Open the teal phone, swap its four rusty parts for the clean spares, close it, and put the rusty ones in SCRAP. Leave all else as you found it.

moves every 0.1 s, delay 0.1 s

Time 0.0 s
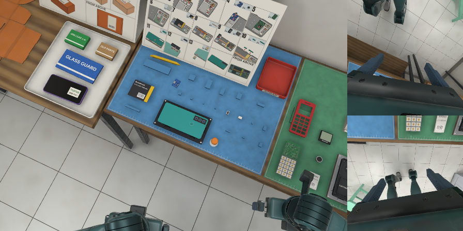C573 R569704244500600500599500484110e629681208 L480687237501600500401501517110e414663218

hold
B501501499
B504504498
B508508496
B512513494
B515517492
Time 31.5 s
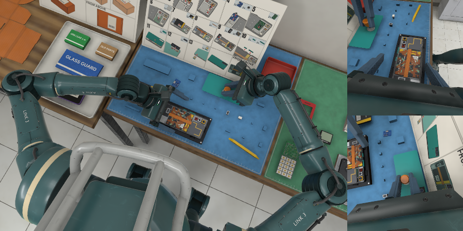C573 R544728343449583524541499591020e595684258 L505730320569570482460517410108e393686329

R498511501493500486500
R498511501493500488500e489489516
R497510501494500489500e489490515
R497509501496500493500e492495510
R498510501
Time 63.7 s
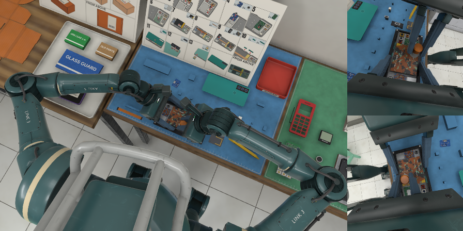C573 R506726311454586521541500591020e594684259 L503732318565570470459499409074e393689328

hold
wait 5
L500505500501500502514
R502501500 L499501500501500502512
R511498496 L496496503
R520495493 L491492505500500499500
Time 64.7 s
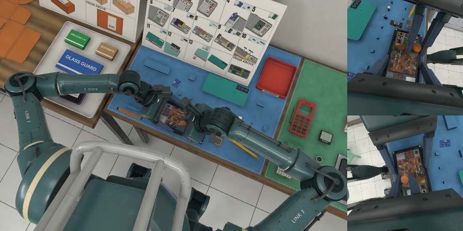C573 R506726311454586521541500591020e594684259 L503732318564571471459499409086e393689328

R524493499 L483492504499500497500
R525494511 L477494504498500496500
R522496526e501493501 L476495505498500496500
R517498538 L479496505498500496500
R512499545 L485497504e485493491
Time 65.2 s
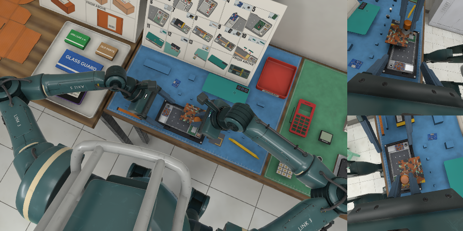C573 R518723315454586521541500591020e599681253 L493728320568567470459500409086e383686323

R507500548 L490498503499500498500
R495500546 L495500501
R483500545
R476500543
R472500541
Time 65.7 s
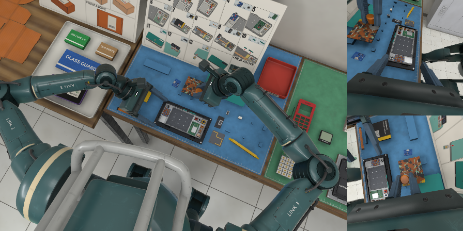C573 R518722341454586520541501591020e587681269 L488728322570564469459500409086e378684319

R465501534e461496531
R460502527e460496528
R459502522e461495524
R463502517e465499518 L500500500
R471505513e471502513
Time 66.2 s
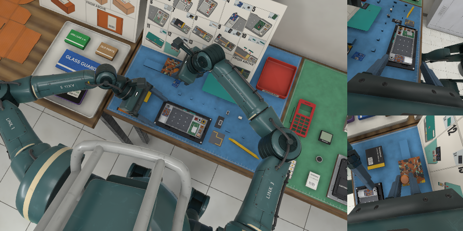C573 R501723357454586520541500591020e566680284 L488728322570564469459500409086e378684319

R480509508500500500500
R489511504
R496511501
R500509500
R500507500
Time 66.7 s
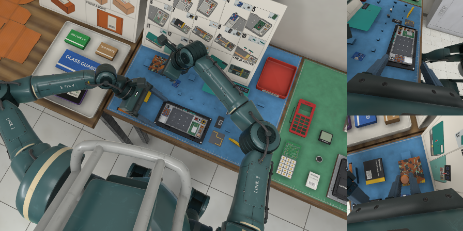C573 R489727362454586520541500591020e556682288 L488728322570564469459500409086e378684319

R500506500
R500508500
R500510500
R500512500
R501512500494500501500
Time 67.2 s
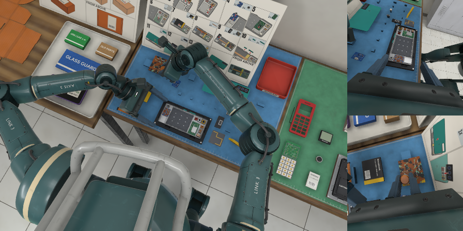C573 R489728362453586521541500591020e556683288 L488727321570564469459500409086e378684319

R501512501488500503500
R501511501486501504500
R502511502486501505500
R502511502487501505500
R502512501488501504500
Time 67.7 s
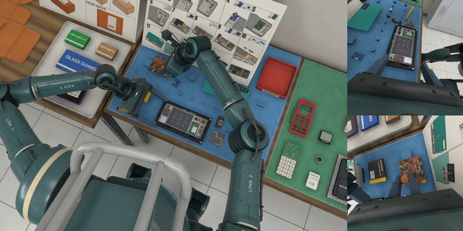C573 R489728363448585509540515590020e548683290 L488728321570564469459500409086e378684319

R501512500
R501512499497500499500
hold
hold
hold
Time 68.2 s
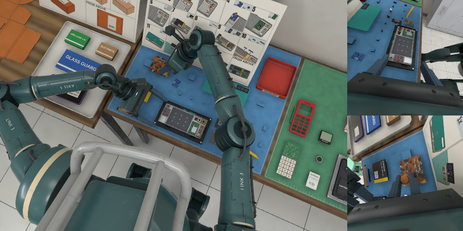C573 R489727363443582499539528588020e540681292 L488728321570564469459500409086e378684319

hold
hold
L500501502
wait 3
R501499499 L510503503500500500460
R503487498 L519505504500500500460
R510477493500500499500 L519505503500500500460
R520477485502500499500e545495492 L512503501500500500460
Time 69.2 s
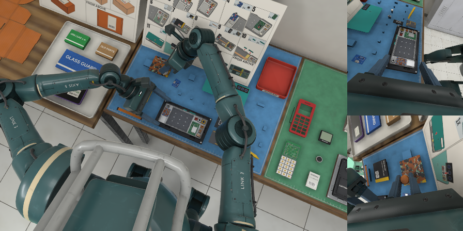C573 R490725363444583498539529587020e541680292 L493729323570564468459500409076e382686322

R531486477504500499500e560501483 L506502501
R538497470504500498500e562507475 L502501501
R542500466504500498500e559507470
R543500465504499498500e553504467
R544500465504499498500e547503465
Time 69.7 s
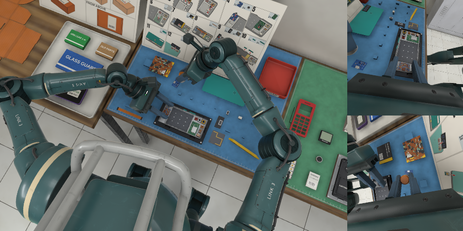C573 R505719352447585503541522589020e571681281 L496730323570564468459500409037e385687324

R543500466503499498500e542503461
R544500466504500498500e539500459
R543501466504500498500
R543501466504499498500
R544500466504499498500
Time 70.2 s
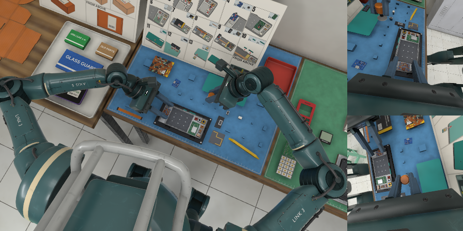C573 R531719331450586511541512590020e595682259 L496730323570564468459500409036e385687324

R543500466504500498500
R543501466504500498500
R540502469504500498500
R534506473503499498500
R522514482502499499500e505498473
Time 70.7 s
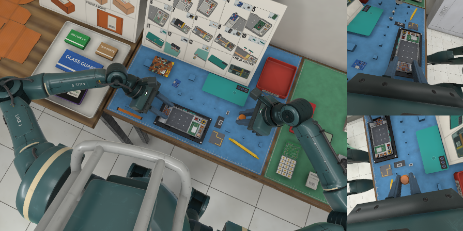C573 R554719313453586519541502591020e607681232 L496730323570564468459500409036e385687324

R512521491e502501485
R504521497
R501518499
R500515500
R500512500
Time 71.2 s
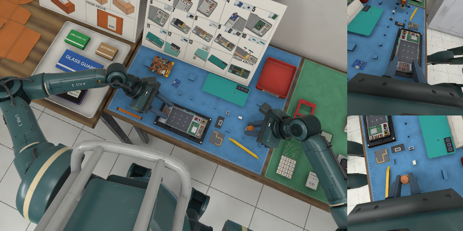C573 R561729308454586520541501591020e608682224 L496730323570564468459500409036e385687324

R500507500
hold
R500502500500500499500
hold
hold
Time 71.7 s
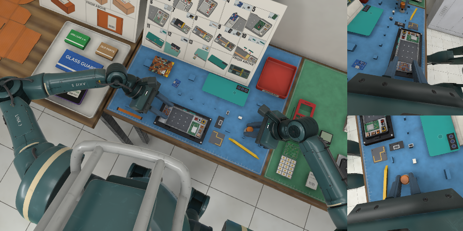C573 R561731308454586521541500591020e608683224 L496730323570564468459500409036e385687324

hold
hold
hold
L501500499
hold
hold
hold
R500500500
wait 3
R500500500500500500526
hold
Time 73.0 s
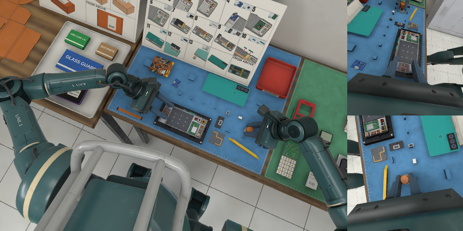C573 R561731308454587521541500591020e608683224 L496730323570564468459500409036e385687324

hold
hold
hold
hold
R502497503 L500501500
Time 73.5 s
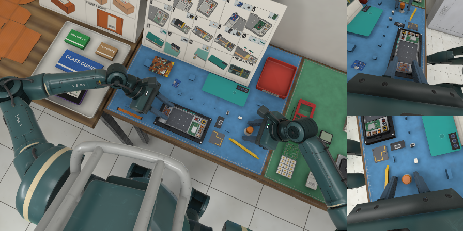C573 R561731307454587520541500591045e608683224 L496730323570564469459500409036e385687324

R501488503 L500504500
R501479504 L501505500
R500481501
R501488500 L500501500
hold
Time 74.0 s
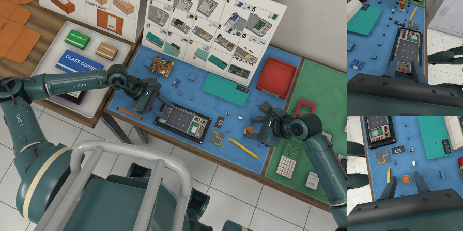C573 R561726308454587520541500591046e608681225 L496731323570564468459500409036e385688324

hold
hold
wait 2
R499499499
hold
hold
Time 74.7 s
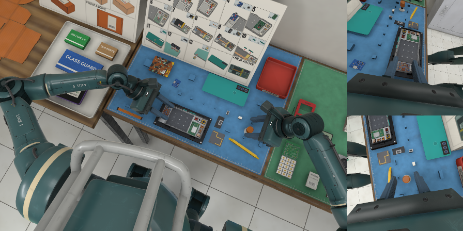C573 R561723308454587520541500591046e608681224 L496731323570564468459500409036e385688324

hold
R497501495501503503469
R494501490503505506500
R491501484505507508500
R488501481505509509500
